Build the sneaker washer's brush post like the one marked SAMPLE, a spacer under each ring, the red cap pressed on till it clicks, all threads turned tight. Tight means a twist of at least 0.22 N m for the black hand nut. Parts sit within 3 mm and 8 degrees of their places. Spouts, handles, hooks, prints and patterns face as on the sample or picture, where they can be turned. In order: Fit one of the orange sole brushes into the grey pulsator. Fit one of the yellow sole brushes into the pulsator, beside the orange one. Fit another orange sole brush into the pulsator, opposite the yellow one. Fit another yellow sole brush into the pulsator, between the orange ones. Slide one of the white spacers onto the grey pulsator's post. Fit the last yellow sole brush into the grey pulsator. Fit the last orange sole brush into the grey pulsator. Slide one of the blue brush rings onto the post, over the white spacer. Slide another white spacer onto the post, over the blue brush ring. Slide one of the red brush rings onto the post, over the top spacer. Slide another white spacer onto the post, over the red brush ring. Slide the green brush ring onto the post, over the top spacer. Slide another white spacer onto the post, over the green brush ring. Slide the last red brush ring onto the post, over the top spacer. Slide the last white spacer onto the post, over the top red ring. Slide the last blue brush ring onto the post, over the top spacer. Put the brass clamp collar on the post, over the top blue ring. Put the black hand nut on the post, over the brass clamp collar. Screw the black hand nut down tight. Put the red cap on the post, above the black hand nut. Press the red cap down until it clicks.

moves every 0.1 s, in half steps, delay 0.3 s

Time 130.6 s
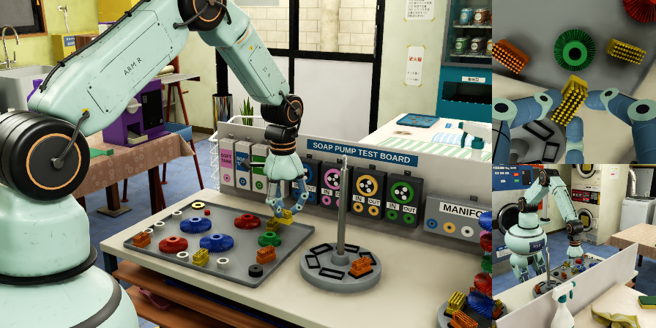C519 R522628533504600503566495575025t500478646i517511646m484510646e474503485

R552496421497486503500
R555496442499490501500
R553498457499492501500
R549500464500492500500
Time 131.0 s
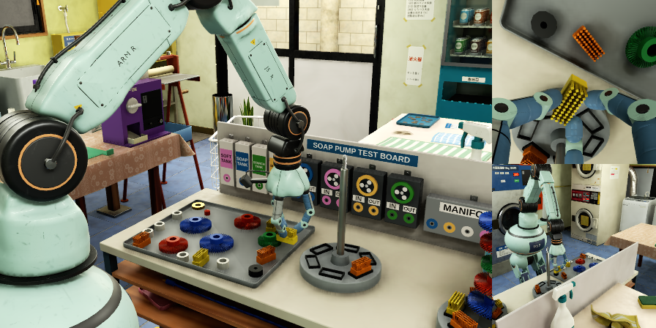C519 R522627507503600504555495584025t500478646i517510646m483510646e477495473

R546504467500494500500
R544504471499496499500
R539504478
R531506483500498500500
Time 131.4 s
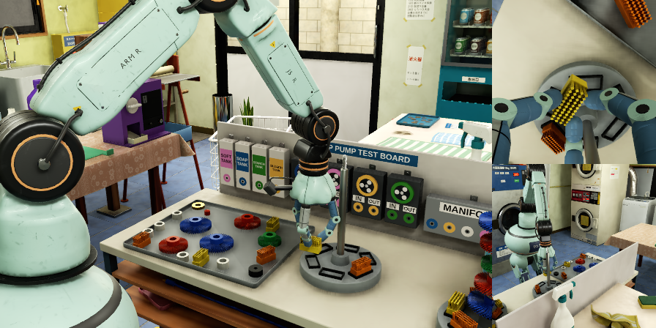C519 R535627494501600504547496588025t500478646i517510646m483510646e483497467

R518504490
Ri500496499
R500500500499500499500
hold
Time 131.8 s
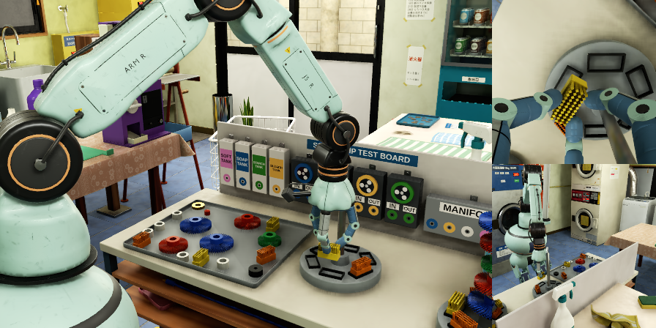C519 R543628488501600503545496589025t500478646i517510646m483510646e487500464

hold
R503522500499500501500
R503542500
R501540501499498501500
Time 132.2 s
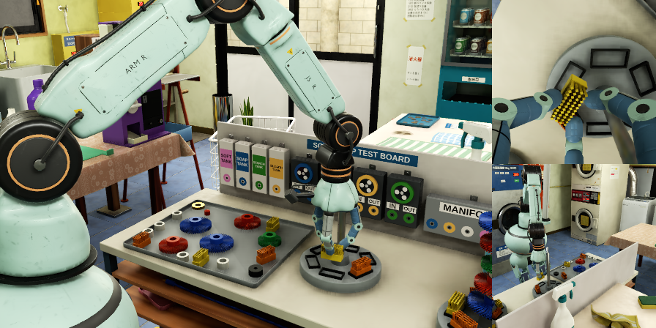C519 R544628488502600503545497589025t500478647i517510646m483510646e488501464

R501528501
R500518500500500500500
R499512499
R500508500
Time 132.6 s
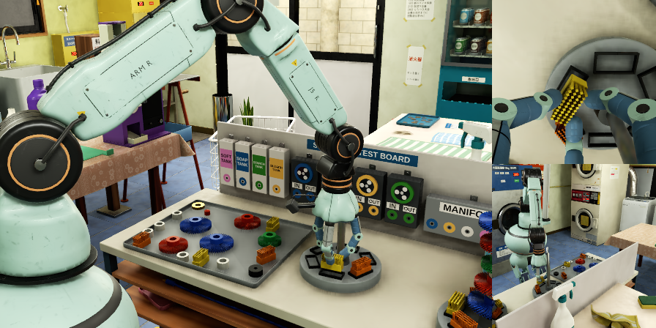C519 R544634488501600502545498589025t500478647i517510646m483510646e491506466

R500512500
hold
hold
hold
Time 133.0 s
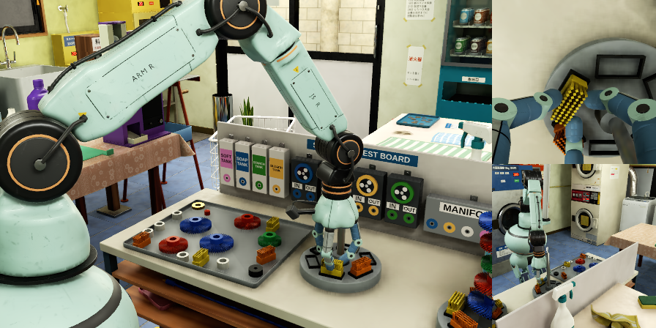C519 R544637488500600502544498590025t500478647i517510645m484510646e492507466

R500502500t500503499i500498500m500498500
R500498500t500500501i500499500m501500500
R500488500t500498500i502501500m498501500
R500478500t500497500i503501500m497501500
R499474499t500498499
R496478493499500501500t500506500i498499501m502498501
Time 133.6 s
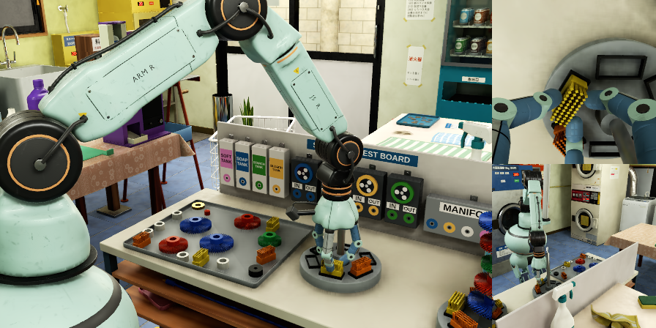C519 R544638488500600502544498590025t500477647i517510646m484510646e492508466

R495490488t500506500i498499501
R494498487497502500500t500506500i497499501
R493502490t500503499i498499499m503499499
R496506493499500501500t500509497i490494496m510494495
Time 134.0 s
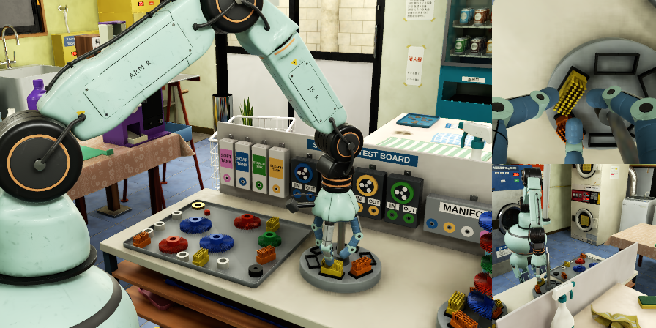C519 R544633487500600502544499590029t500476647i519511646m482511646e490504465

R499512496t500501500i498499500m501500500
R500518500m498501501
R499518501
R499518499i503502502m496502502
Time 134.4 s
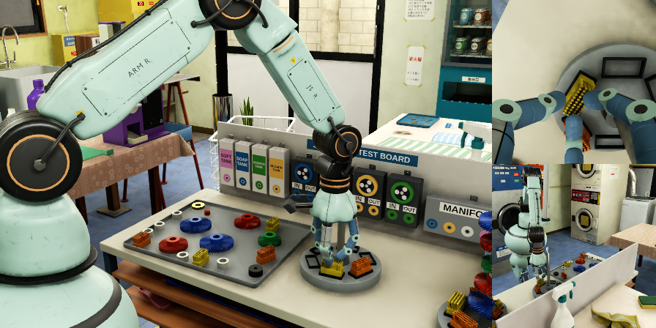C519 R543633485500600500545500589016t500484646i515509645m487507645e490504465

R500518500t500499500m495503502
R500520500i504502503m494503503
R499520499i505503503m494504503
R497518497i506503504m493504504
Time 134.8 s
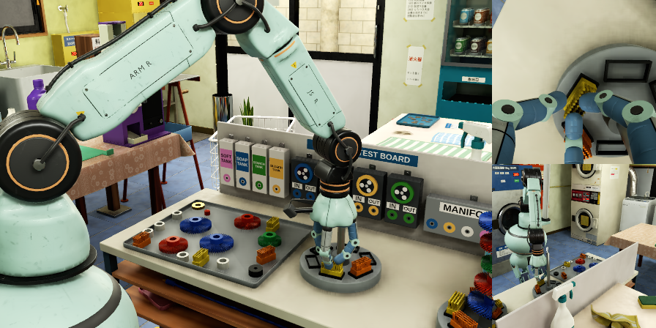C519 R543635485500600500545500589014t500483647i513507645m488507645e491505465

R497510497
R497502497t500498500i509503504m490504504
R497490497i510503504m490504504
R499482499i510503503m491504503
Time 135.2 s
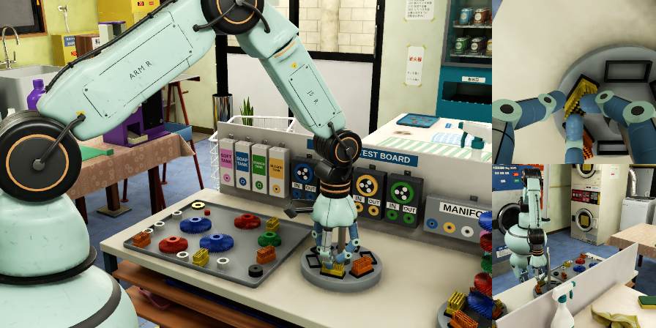C519 R543635485500600501545499589016t500482647i512508644m488508644e491505465

R500484500i502501500m498501500
Ri497499499m503498499
Ri496498498m505497498
Ri497498499
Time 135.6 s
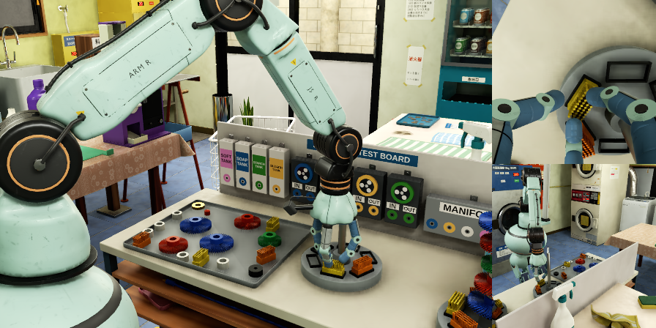C519 R542633485500600500545500589030t500480647i521511649m479512648e490504465

R496498501i498499499
R483488505
R466480510500502500500t500494500i504503500m495503500
R440482519500512500500t500490500i508505500m492505500
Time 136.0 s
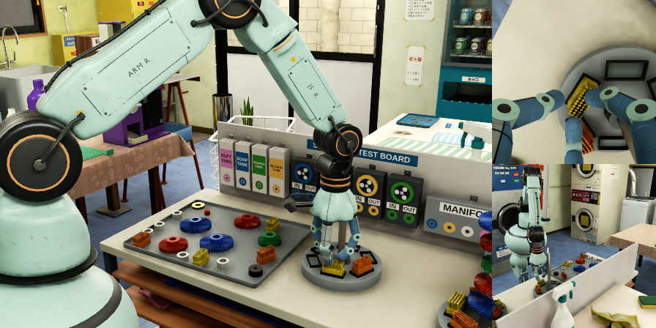C519 R542632485500600500545500589026t500480647i519510647m482511647e489503464

R415488531500524500500
R399494540499534499500
R391496547499540499500
R391496547500546500500
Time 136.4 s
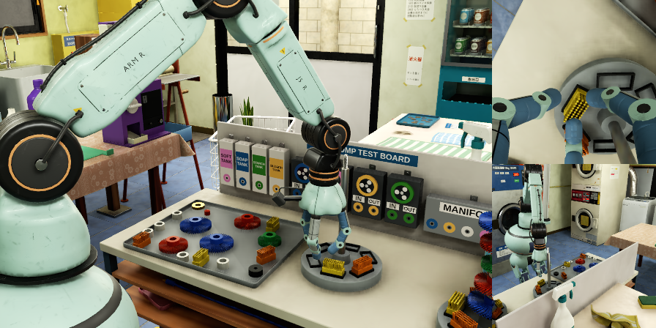C519 R537630486500600500547500589029t500477647i519511647m480511646e485498466

R390498548500552500500
R393498548500556500500
R393498551499558499500
R394500550499560499500
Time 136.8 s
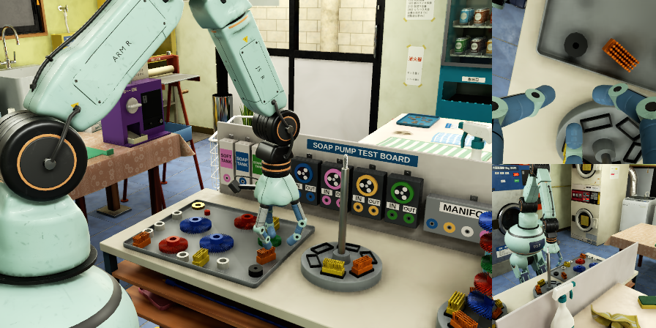C519 R512628497501600500572499569043t500470647i525515647m475515647e473491472

R394500550501562499500
R394500550501560499500
R393500551501560499500
R391500552501560499500
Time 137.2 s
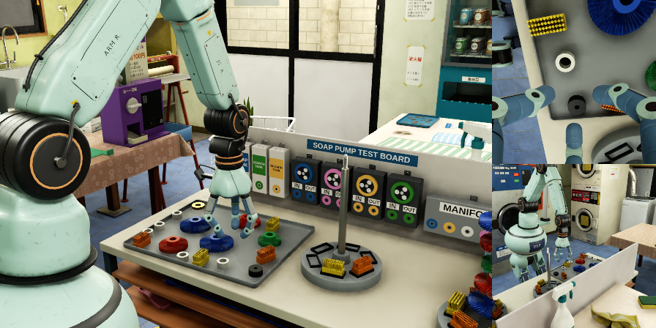C519 R488628509503600498594498533043t500470647i525515647m475515647e460487479

R393500551501556499500
R394500550501552499500
R394502550501548499500
R400508547501540499500
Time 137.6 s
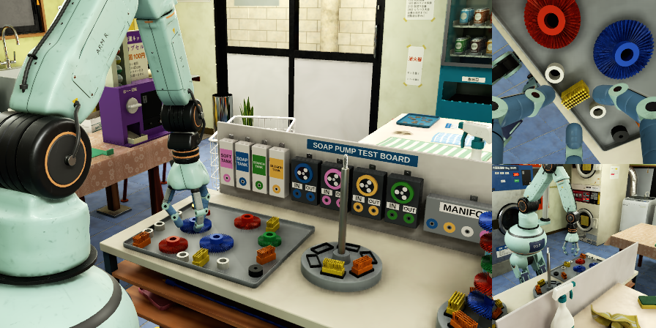C519 R464628520504600498599496488043t500470647i525515647m475515647e447486486

R413516541501532499500
R446526527501522501500
R478532512501512501500
R496522504
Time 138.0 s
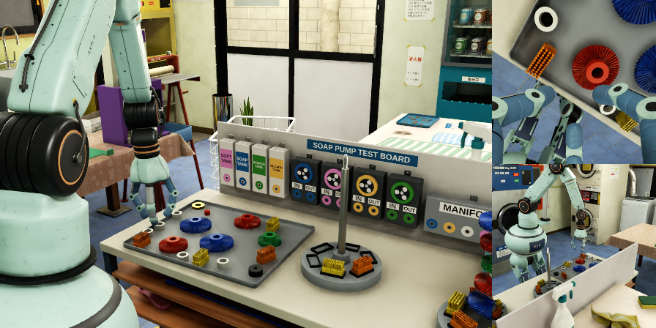C519 R440628532505600497589494454043t500470647i525515647m475515647e434489492

hold
hold
hold
hold
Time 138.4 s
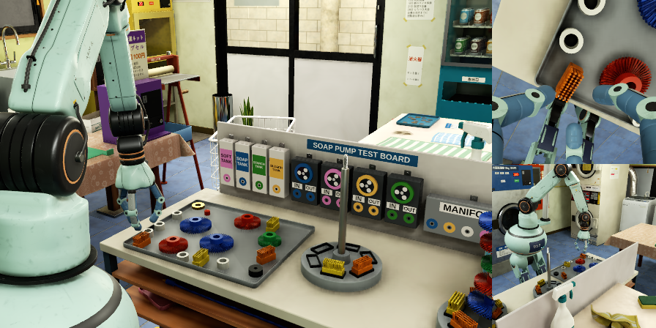C519 R433634535505600497583495445043t500470647i525515647m475515647e430493497

R503518500
R503534500
R501538501
R501530501
R500524500
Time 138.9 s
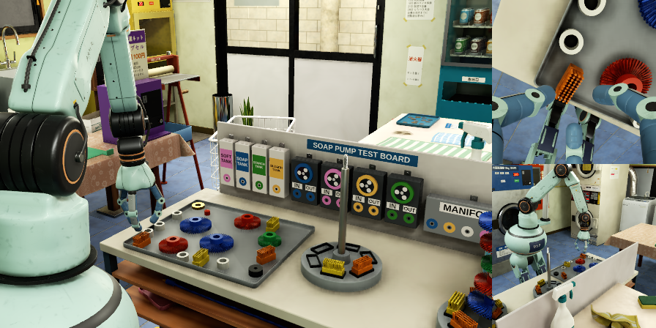C519 R433635535504600497583495445043t500470647i525515647m475515647e431494498

R499518499
R500510500
hold
hold
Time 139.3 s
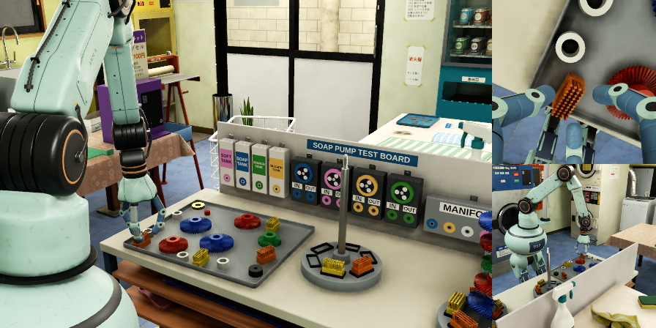C519 R433642535504600497583495445043t500470647i525515647m475515647e431499502

hold
Rt500512500i489494500m510494500
hold
Rt500503499i498499499m502499499
Rt500503498i495497497m505497497
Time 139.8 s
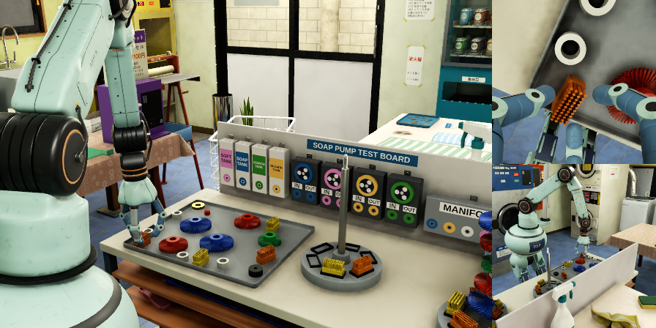C519 R433644535504600497583495445043t500470647i525515647m475515647e431500503

Rt500504498i495496497m505496497
hold
R500492500
R500478500t500505498
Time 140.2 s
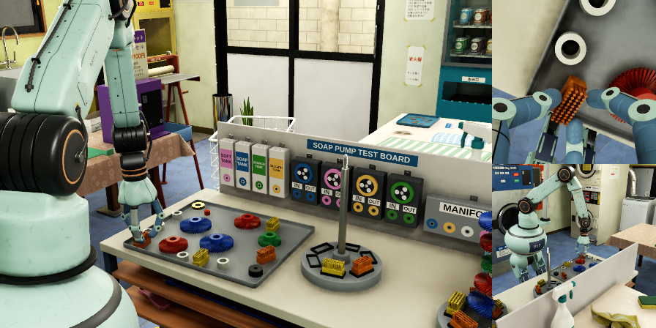C519 R433644535504600497583495445028t500478646i518511646m481511646e431500503

R501458499500502500500i498497499m502498499
R504440499500504500500t500506498
R529436496500510500500
R569448489500520500500m501497499
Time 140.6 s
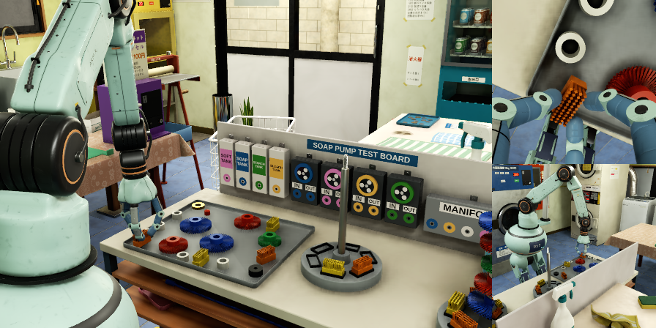C519 R433641536504600497583495445024t500478646i515510645m484510645e431499502

R600470485501528501500
R616486485501534501500
R616496485500536500500
R616498485500540500500t500505498i499496499m501496499
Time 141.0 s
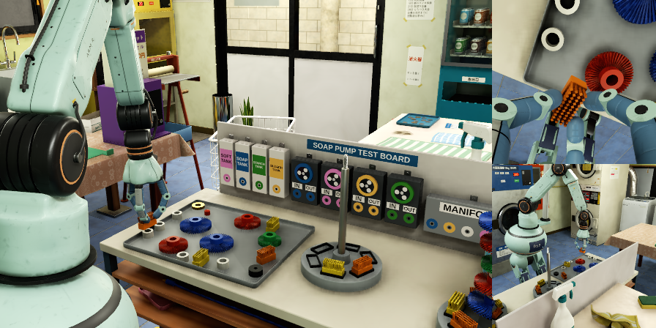C519 R438630535504600498580495440024t500478646i515510645m484511645e435490493

R617498483500542500500
R618498482499544499500
R617500483500546497500t500504498i497497498m503497499
R618500485501548499500
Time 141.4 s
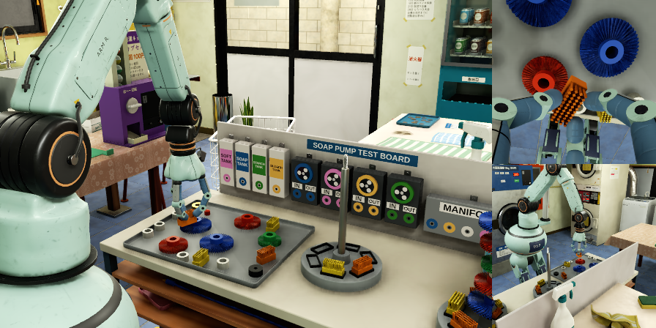C519 R466627531502600498558497419024t500478646i515510645m484510645e448490489

R618498485500548500500
R617498483500548500500
R617500483499546499500
R618500482499544499500
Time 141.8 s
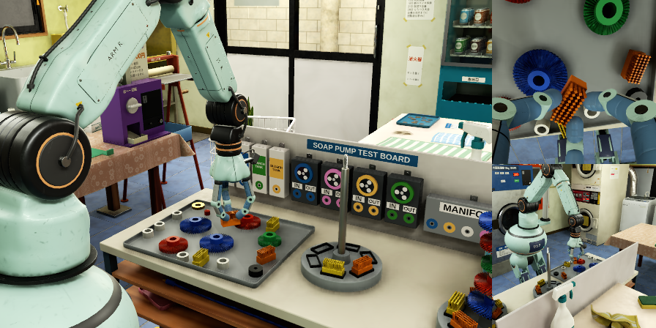C519 R493627526501600497526497404023t500478646i515510645m484510645e461494486

R613500482500542497500
R606500483500538497500
R594500485500530500500
R577502487500522500500
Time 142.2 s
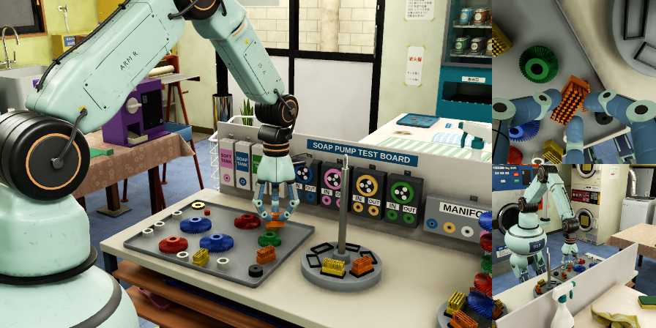C519 R519626522499600497491497400023t500478646i515510645m485510645e474501483

R562502488499516499500
R556502487500514497500
R552504489501512499500
R549504488500510500500
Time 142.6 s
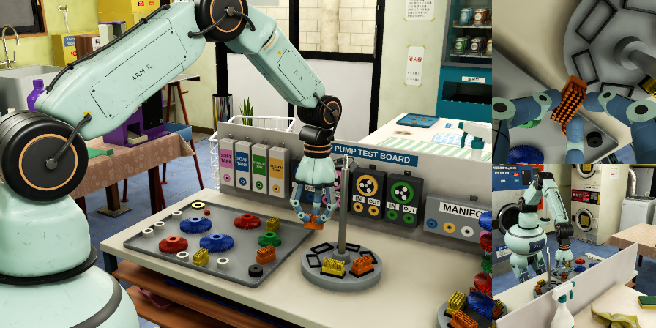C519 R540627518498600497468497405023t500478646i515510645m485510645e484510480

R543504488500508500500
R536504489499506499500i499497500
R525502491
R510502496i498497499
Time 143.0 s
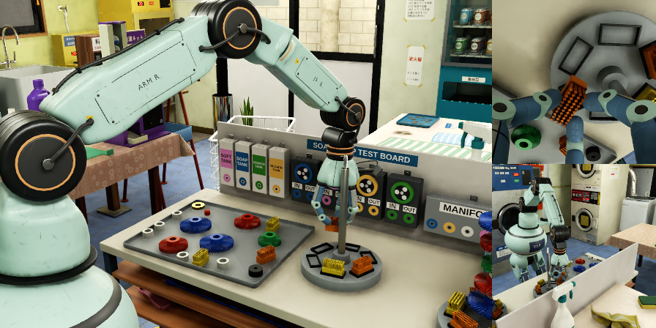C519 R551627515498600497459496409023t500478646i515510645m485510645e490517478

R501500499501500499500
R500500500
hold
R501512501
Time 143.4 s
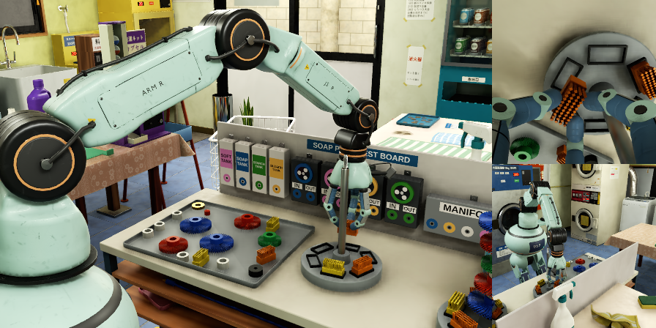C519 R557628513498600496456496410023t500478646i515510646m485510645e493521477

R505532506501502499500
R507540505
R504534502
R500524500
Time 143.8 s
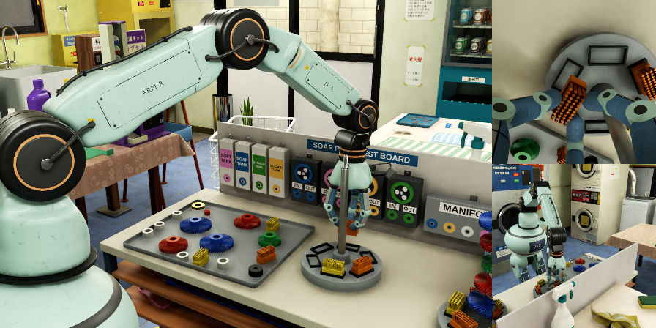C519 R557629514499600497456497410023t500478646i515510645m485510645e493521477

R500516500
R501510501
R500510500
R500510500
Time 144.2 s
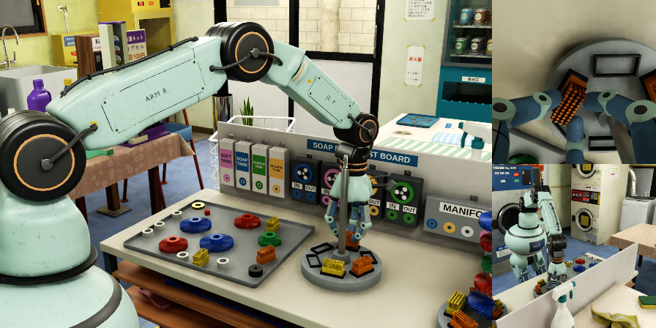C519 R558636514499600498455497411023t500478646i515510645m485510645e495527478

hold
hold
hold
R500502500t500502500i499499500m500499500
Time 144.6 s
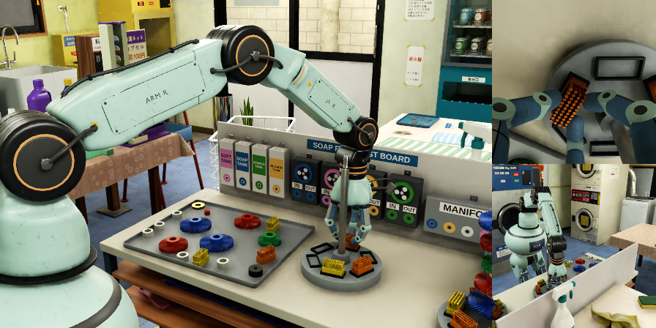C519 R558638514499600498455498411022t500478646i514510645m486510645e495528478

R500498500t500501500i500500501m500500501
R500488500t500498500i502501500m498501500
R500478500t500497500i503501500m497501500
R501474501
R503478506501500499500t500504500i500498501m500498501
